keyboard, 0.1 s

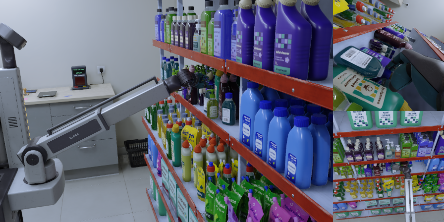R 210 361 1736, 88 33 34, -36 0 93, 29, tips 14 27 122, 21 70 123, 4 71 123, -12 64 119, -28 65 108. Base. Camera 832, -1 27 96, 100 4 0

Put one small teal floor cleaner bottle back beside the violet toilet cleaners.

> thumb 0 -2 0 middle -1 1 -1 ring 0 1 0 little 0 1 0
